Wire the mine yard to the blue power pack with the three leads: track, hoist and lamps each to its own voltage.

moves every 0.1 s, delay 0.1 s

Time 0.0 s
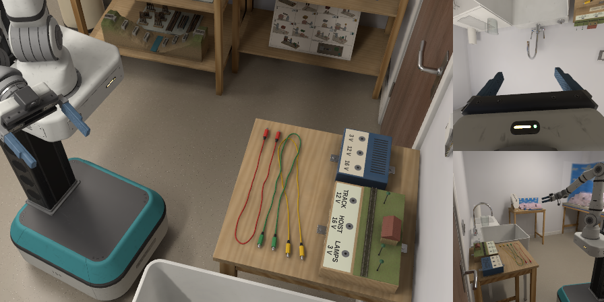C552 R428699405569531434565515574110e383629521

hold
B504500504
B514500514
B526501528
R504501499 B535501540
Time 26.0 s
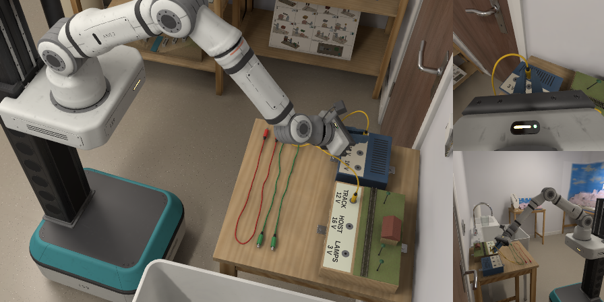C552 R592766467584546528533498406010e481675479

R500504501
R500502500
hold
hold
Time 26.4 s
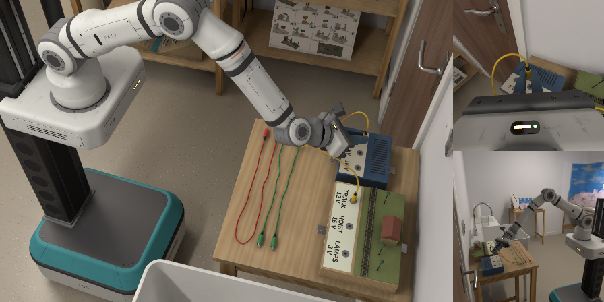C552 R592768469585545528531500405010e482676479

hold
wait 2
R500509500501501500500
R500519500
R501523500501500500500
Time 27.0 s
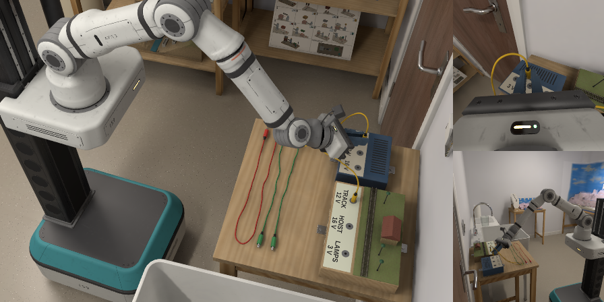C552 R592770468585544528531500405010e482677479

R501520500
R499515500
R499511501
R499512500
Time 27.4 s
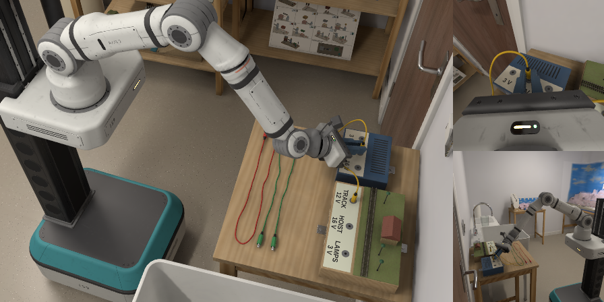C552 R593778468585544528531501405010e485683477

R500513500
R500516500
R500518500
R500517500
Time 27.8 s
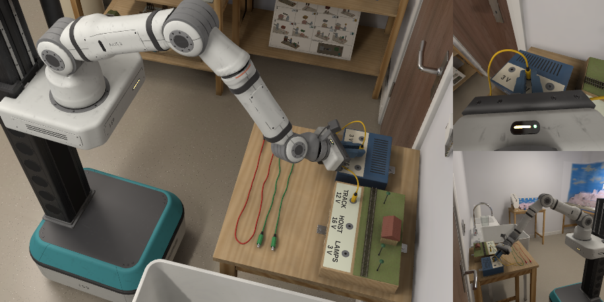C552 R593781469586542529531500405010e487686477

R500516500
R500510500
R500504500
R500500500
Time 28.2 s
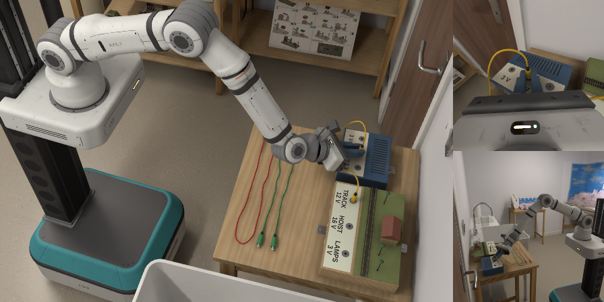C552 R593781469586542528531500405010e487686476

R499497500
hold
hold
hold
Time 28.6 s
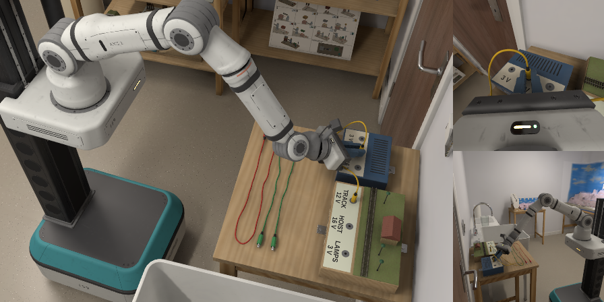C552 R593781469585545528531501405010e486685477

R499497500500500500513
hold
hold
hold
hold
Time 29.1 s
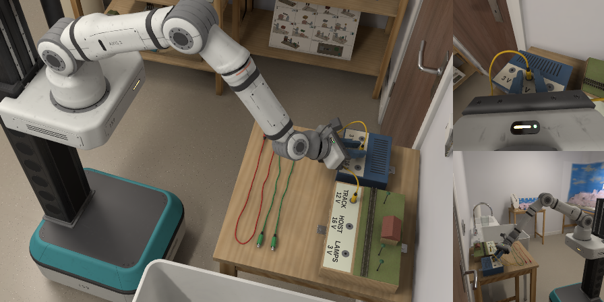C552 R592780469585544528531501405023e486684477

hold
R494495498498499502500
R485487495496497504500
R475481488492494507500
